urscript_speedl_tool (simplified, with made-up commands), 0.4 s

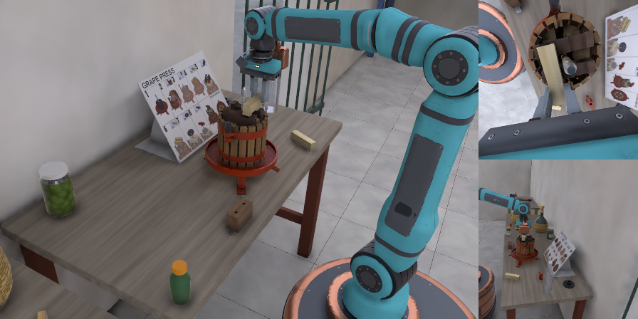R 82 590 1246, 1 100 0, -87 1 49, 23. Camera 837, 2 55 84, 100 -4 0

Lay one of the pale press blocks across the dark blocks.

speedl(in_tool([0.035, 0.001, 0.000, 0.00, 0.00, 0.00]), a=5)
rq_move(255)
